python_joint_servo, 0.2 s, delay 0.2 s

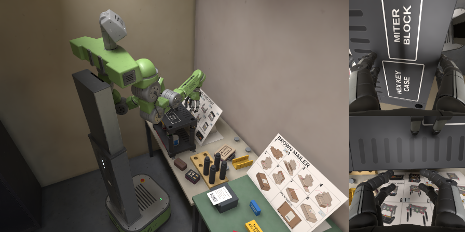R joints -11 7 71 20 65 -149 2, 508 -98 979, -26 2 -96, 32 94 -7, 55, tips 18 -35 147, 18 35 146, -18 35 146, -18 -35 146. L joints -37 -15 31 113 109 160 128, 360 -11 982, 16 -12 -98, -93 30 -19, 126, tips 19 73 146, 18 -72 147, -18 -72 147, -18 73 146. Torso joints 794. Base. Camera -490 -1077 2022, 51 60 -62, 74 -67 -3
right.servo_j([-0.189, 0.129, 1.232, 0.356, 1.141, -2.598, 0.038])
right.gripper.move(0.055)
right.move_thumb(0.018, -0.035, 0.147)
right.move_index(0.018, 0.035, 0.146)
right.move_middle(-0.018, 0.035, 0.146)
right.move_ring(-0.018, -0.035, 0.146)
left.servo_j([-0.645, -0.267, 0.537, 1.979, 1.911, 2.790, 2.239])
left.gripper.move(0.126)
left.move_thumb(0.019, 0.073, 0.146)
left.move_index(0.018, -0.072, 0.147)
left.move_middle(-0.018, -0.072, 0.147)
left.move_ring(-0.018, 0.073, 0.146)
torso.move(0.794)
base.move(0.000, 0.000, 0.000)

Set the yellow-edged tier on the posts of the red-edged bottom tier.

right.servo_j([-0.151, 0.089, 1.186, 0.399, 1.182, -2.535, -0.050])
right.gripper.move(0.059)
right.move_thumb(0.020, -0.035, 0.147)
right.move_index(0.018, 0.040, 0.147)
right.move_ring(-0.018, -0.036, 0.146)
left.servo_j([-0.703, -0.249, 0.578, 1.881, 1.801, 2.810, 2.230])
left.gripper.move(0.115)
left.move_thumb(0.019, 0.046, 0.152)
left.move_index(0.018, -0.072, 0.146)
left.move_middle(-0.018, -0.072, 0.146)
left.move_ring(-0.018, 0.043, 0.153)
